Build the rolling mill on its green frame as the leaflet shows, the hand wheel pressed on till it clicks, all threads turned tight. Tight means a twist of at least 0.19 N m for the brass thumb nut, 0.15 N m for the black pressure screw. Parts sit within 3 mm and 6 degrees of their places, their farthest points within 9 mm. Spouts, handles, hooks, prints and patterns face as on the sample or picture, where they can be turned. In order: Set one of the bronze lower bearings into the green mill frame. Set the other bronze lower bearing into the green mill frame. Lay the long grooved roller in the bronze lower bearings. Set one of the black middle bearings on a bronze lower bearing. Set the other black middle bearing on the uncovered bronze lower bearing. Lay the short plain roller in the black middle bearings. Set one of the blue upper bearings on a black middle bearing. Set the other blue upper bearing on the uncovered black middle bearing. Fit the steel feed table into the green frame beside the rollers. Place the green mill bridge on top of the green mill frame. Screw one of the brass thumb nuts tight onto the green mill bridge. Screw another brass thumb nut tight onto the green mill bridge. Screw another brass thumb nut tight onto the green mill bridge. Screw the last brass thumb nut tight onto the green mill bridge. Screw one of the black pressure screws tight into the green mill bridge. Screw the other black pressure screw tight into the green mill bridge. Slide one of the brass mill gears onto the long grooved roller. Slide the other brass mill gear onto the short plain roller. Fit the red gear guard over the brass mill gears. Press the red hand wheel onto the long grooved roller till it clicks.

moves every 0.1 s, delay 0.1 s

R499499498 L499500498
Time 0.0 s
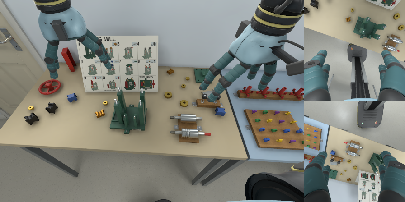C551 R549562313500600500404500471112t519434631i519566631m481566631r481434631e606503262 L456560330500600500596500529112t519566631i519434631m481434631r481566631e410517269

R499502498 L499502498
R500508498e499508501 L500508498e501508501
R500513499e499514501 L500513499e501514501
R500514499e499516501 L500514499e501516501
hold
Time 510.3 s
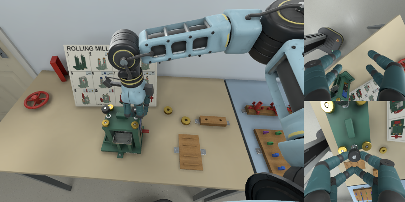C551 R491600321508600497535500594017t518483629i519517630m481505626r481495626e563534320 L387588271501600500428501569056t519536631i519464631m481464631r481536631e380554198

R492499490500578501500e500492498
R490498492499579501500e499491498
R489498495499579501500e499492498
R489498497499579501500e499490497
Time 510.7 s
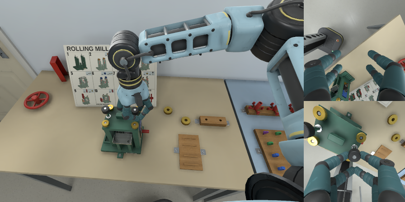C551 R489601318503600492594500535017t519484629i519517630m481505626r481495626e563532319 L387588271501600500428501569056t519536631i519464631m481464631r481536631e380554197

R489498499500578501500t500533481i500453462
R490498502500578500500
R491498504500578500500
R492498506500579501500
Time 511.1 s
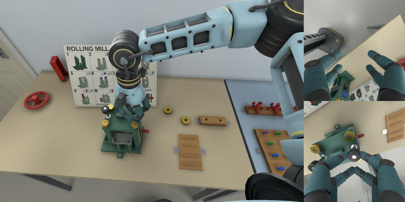C551 R485600319496600492588500452017t519483630i519516630m481505626r481495626e562529318 L387588271501600500428501569056t519536631i519464631m481464631r481536631e380554197

R494498508500579501500
R496498509500579501500e494482493
R498499510500579500500
R501499510500579500500
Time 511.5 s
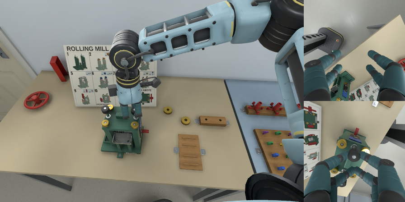C551 R483600321491600498521499402017t519483630i519516630m481505626r481495626e561525317 L387588271501600500428501569056t519536631i519464631m481464631r481536631e379554198

R503499509500578500500
R506498508501578500500
R507498507501575500500t500527486i500462474m500473479r500527479
R506498504501555500500t500510497i500485494m500490495r500510495
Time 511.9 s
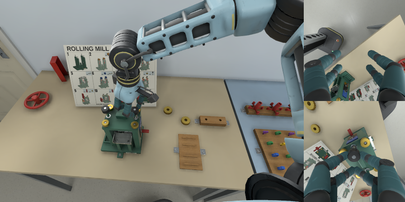C551 R484601325493600505440499420017t519483630i519516630m481505626r481495626e559519314 L387588271501600500428501569056t519536631i519464631m481464631r481536631e379554198

R504498502500532500500t500499500i500501500m500501500r500499500
Rt500497500i500503500m500503500r500497500
Rt500496499i500505500m500504500r500496500
Rt500495500i500507500m500511502r500488502
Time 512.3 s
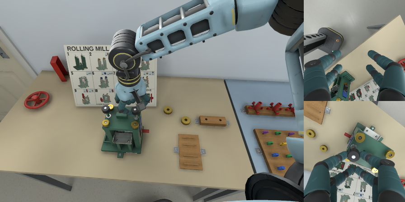C551 R485600327496600508410500457022t519479631i519518630m481507627r481493627e557515313 L387588272501600500428501569056t519536631i519464631m481464631r481536631e380554198

Rt500494501i500505501m500513504r500487504
Rt500498501m500512504r500488504
R501500499500496500500m500509503r500492503
R498500497500476500500t500502500i500501500r500495501
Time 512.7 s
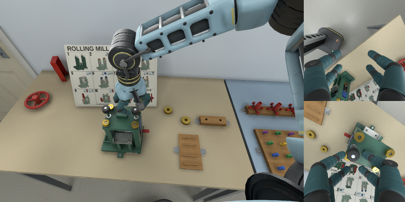C551 R485600327496600508409500458034t519474631i519524631m481519630r481481630e558515313 L387588272501600500428501569056t519536631i519464631m481464631r481536631e380554198

R496500495500453500500e504510506
R495500492501435501500m500502500r500498500
R495500490501427501500
R497500489500423501500
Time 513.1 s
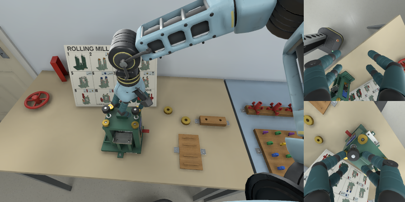C551 R484600326494600506432500426033t519476631i519524631m481524631r481476631e559518314 L387588272501600500428501569056t519536631i519464631m481464631r481536631e380554198

R499499488500422500500
R501499488500422500500
R503499488501422500500e504516506
R506500489501421501500e503514505
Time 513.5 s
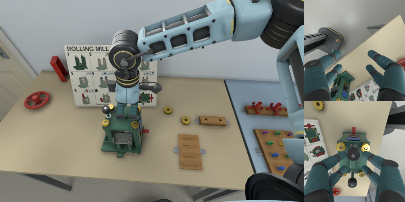C551 R483600322491600499510500400033t519476631i519524631m481524631r481476631e561524317 L387588272501600500428501569056t519536631i519464631m481464631r481536631e380554198

R508500490500421501500
R510500492500421500500
R512500494500421500500
R512500496500421500500
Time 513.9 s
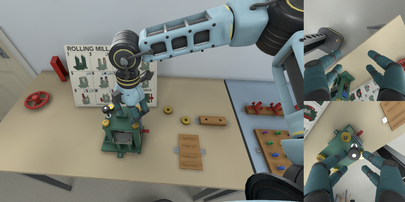C551 R485600319495600493582500443033t519476631i519525631m481524631r481476631e562528319 L387588272501600500428501569056t519536631i519464631m481464631r481536631e380554198

R513499498500421500500
R512499500500422500500e500507502
R512499503500422500500
R511500505500422500500
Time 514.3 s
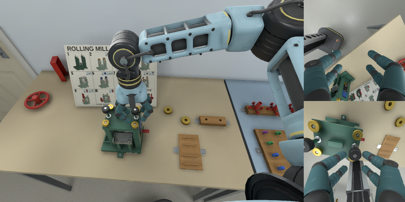C551 R488600318502600492597500525033t519476631i519525631m481524631r481476631e563532320 L387588272501600500428501569056t519536631i519464631m481464631r481536631e380554198

R510500507500421500500
R508500509500421500500
R506500510500421500500e500504501
R503500511500421500500e500503501
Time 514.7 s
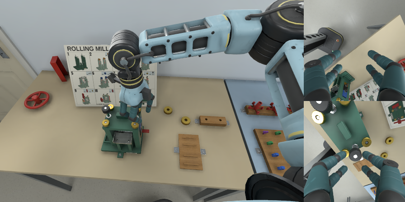C551 R491600321508600496544500590033t519476631i519525631m481524631r481476631e563535321 L387588272501600500428501569056t519536631i519464631m481464631r481536631e380554198

R500499511500421500500e500503501
R498499510500422500500e500504501
R496500509500422500500e501505501
R494500508501422500500e501505501
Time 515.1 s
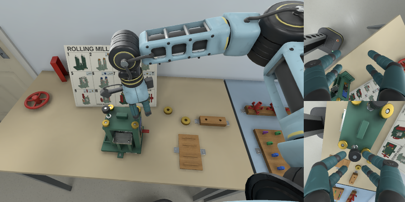C551 R491601324508600503461500592033t519476631i519525631m481524631r481476631e563536321 L387589272501600500428501569056t519536631i519464631m481464631r481536631e380554198

R493500506501425500500t500506500i500495500m500494500r500505500e501505501
R494499503501445500500t500512500i500489500m500488500r500511500
R497499501500468500500t500508500i500491500m500491500r500508500
Rt500508497i500487496m500487496r500513496
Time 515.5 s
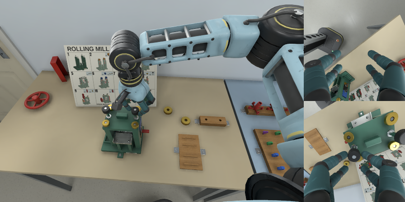C551 R489601327503600508407500536024t519481631i519521631m481520631r481480631e564538321 L387589272501600500428501569056t519536631i519464631m481464631r481536631e380554198

Rt500520489i500469483m500472484r500529484
Rt500532479i500455465m500460467r500540467
Rt500533479i500455463m500466470r500534470
Rt499535479i500453462m500466471r500534471
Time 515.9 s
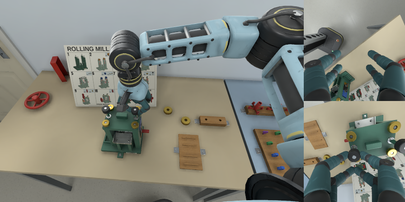C551 R488601327502600508403500525017t519483630i519517630m481505626r481495625e564538321 L387589272501600500428501569056t519536631i519464631m481464631r481536631e380554198

hold
hold
R504499498500524500500t500534479
R507499497500548500500
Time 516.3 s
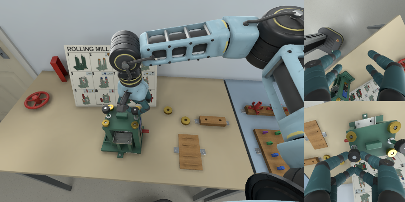C551 R488601327502600508403500526017t518483630i519516630m481505626r481496626e564538321 L387589272501600500428501569056t519536631i519464631m481464631r481536631e380554198

R509499494500567500500
R509499492500575500500e499495499
R508499490500578500500e499494499
R506499488500578500500e499492498
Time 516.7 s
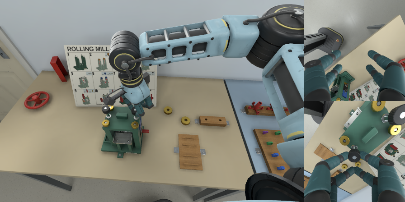C551 R491601325507600505442500582017t518483630i519517630m481505626r481496626e563537321 L387589272501600500428501569056t519536631i519464631m481464631r481536631e380554198

R504499488499578500500
R501499487499579500500
R499498487499579500500
R497499487500579500500
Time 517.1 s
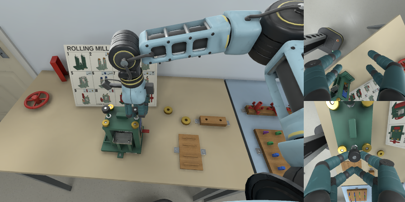C551 R492601322508600498524500597017t518484630i519517630m481505626r481496626e563535320 L387588271501600500428501569056t519536631i519464631m481464631r481536631e380554198

R494499488500579500500e499494499
R493499490500578500500e499491498
R491498492499578501500
R490498494499578501500i500453461
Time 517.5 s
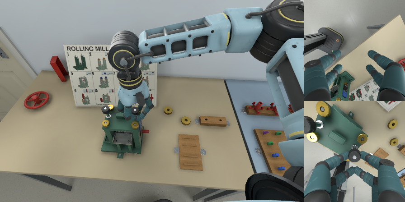C551 R489601319504600493589500545017t518484630i519517630m481505626r481496626e563533319 L387588271501600500428501569056t519536631i519464631m481464631r481536631e380554197

R489498496499579501500
R489499499500579501500
R490499501500579500500e497489497
R490499503500579500500e496486496
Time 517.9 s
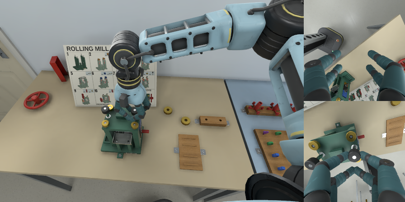C551 R486601318497600492592500462017t518484630i519517630m481505626r481496626e563531319 L387588271501600499428501569056t519536631i519464631m481464631r481536631e380554197

R492498505500578501500e495484495
R494498507500578501500e495483494
R496498508500578501500
R498498509500579501500
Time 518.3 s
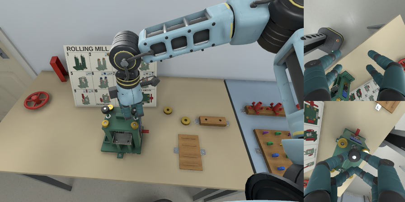C551 R483601321492600497531500405017t518483630i519516630m481505626r481496626e561526317 L387588271501600499428501569056t519536631i519464631m481464631r481536631e379554197

R500499509500579500500
R503499509500579500500
R505498508500579500500
R506498507501575500500t500527487i499461474m500473480r500527480e490480490
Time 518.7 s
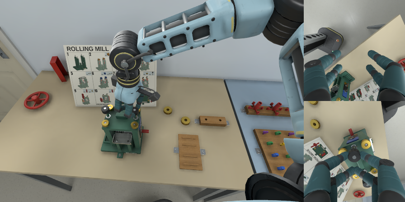C551 R484601325493600504448499414017t518483630i519516630m481505626r481496626e560521316 L387588271501600500428501569056t519536631i519464631m481464631r481536631e379554198

R505498504501555500500t500510497i500485494m500490495r500510495e491484492
R503498502501532500500t500499500i500501500m500501500r500499500e494490494
Rt500497500i500503500m500503500r500497500
Rt500496499i500505500m500504500r500496500
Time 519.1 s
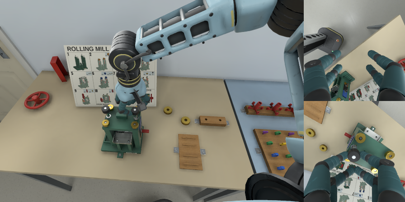C551 R485601327496600508410500456021t518480631i519518631m481507627r481494627e557516313 L387588272501600500428501569056t519536631i519464631m481464631r481536631e380554198

Rt500495499i500507500m500512502r500488502
Rt500494500i500505500m500513503r500487503
Rt500497501m500512504r500488504
R501500499500496500500t500500501m500508503r500492503
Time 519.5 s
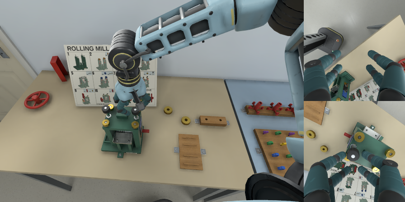C551 R485600327496600508409500458033t518474630i519524631m481517629r481483629e557515313 L387588272501600500428501569056t519536631i519464631m481464631r481536631e380554198

R499500497500477500500m500505502r500495502
R496500495500456500500r500497501
R495500493500439500500m500502500r500498500
R495500491500430501500i500500501
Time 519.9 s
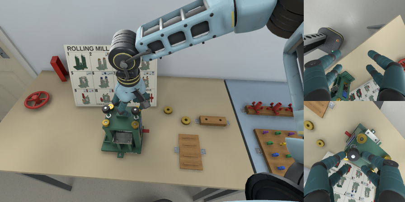C551 R484601326494600506424500435033t518475631i519524631m481523631r481477631e558517314 L387588272501600500428501569056t519536631i519464631m481464631r481536631e380554198

R497500490500427501500r500499500
R499500489500426501500
R501499489501426500500e504516507
R502499489501426500500e503514506
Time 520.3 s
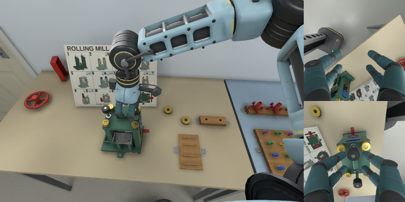C551 R483601323491600500493500400033t518475631i519524631m481524631r481476631e561523317 L387588272501600500428501569056t519536631i519464631m481464631r481536631e380554198

R504499489501426500500e502513505
R507500489500426500500e503514505
R509500491500426500500e503513504
R511500493500425500500e502513504
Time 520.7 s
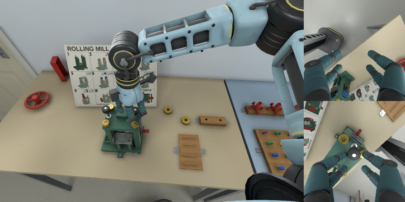C551 R484601320494600494568500426033t518475631i519524631m481524631r481476631e562528318 L387588272501600500428501569056t519536631i519464631m481464631r481536631e380554198

R512500495500425500500e501513504
R512500497500425500500e501510503
R512500499500426500500
R512499501500426500500
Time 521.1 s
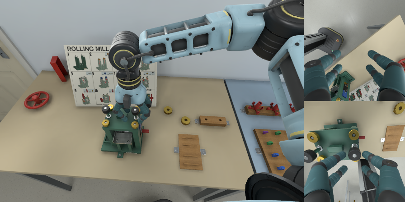C551 R487601318500600492600500499033t518475631i519524631m481524631r481476631e563531320 L387588272501600500428501569056t519536631i519464631m481464631r481536631e380554198

R511499503500426500500
R510499505500426500500
R509500507500426500500e500504501
R507500508500426500500
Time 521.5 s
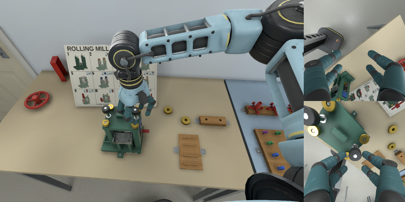C551 R490601319506600494569500572033t518475631i519524631m481524631r481476631e563534320 L387588272501600500428501569056t519536631i519464631m481464631r481536631e380554198

R506500510500425500500
R503500510500425500500
R501500510500425500500
R499500509500430500500t500506500i500493499m500494500r500506500
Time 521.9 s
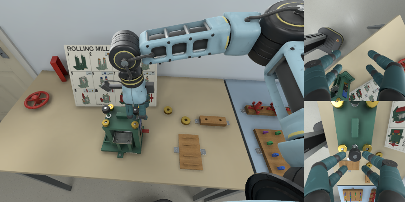C551 R492601323508600500495500600033t518475631i519524631m481524631r481476631e563536321 L387588272501600500428501569056t519536631i519464631m481464631r481536631e380554198

R499499506500449500500t500512500i500488499m500488500r500512500
R500499503501470500500t500509500i500492500m500492500r500508500
Rt500507497i500486495m500487495r500513495
Rt500519489i500467481m500471483r500528483
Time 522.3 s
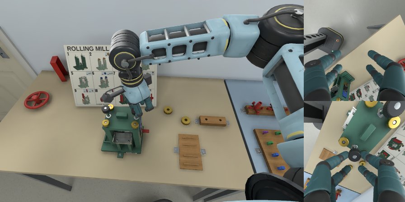C551 R491601325507600505445500583021t518482632i519519632m481516631r481485631e564537321 L387588272501600500428501569056t519536631i519464631m481464631r481536631e380554198

Rt500530480i500453463m500460467r500540467
R501499499t500531480i500453461m500467471r500534471
Rt500533480i500452460m500467472r500534472
Rr500533472
hold
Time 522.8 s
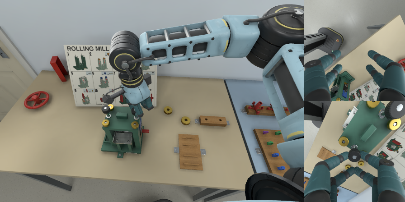C551 R491601325507600506443499582017t518484629i519517631m481505625r481496625e564537321 L387588271501600500428501569056t519536631i519464631m481464631r481536631e380554198

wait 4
R501498500
hold
hold
hold
R503498496499523500500e499495499
R504498493499547500500e499494499
R504498490499565500500e499494499
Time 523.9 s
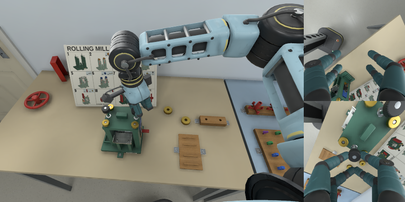C551 R491601325508600504452500588017t518484629i519517631m481505625r481496625e563537321 L387588272501600500428501569056t519536631i519464631m481464631r481536631e380554198

R502498488500573500500e499495499
R500498488500575500500e500495499
R498498488500576500500e500495499
R496498489500577501500e500495499
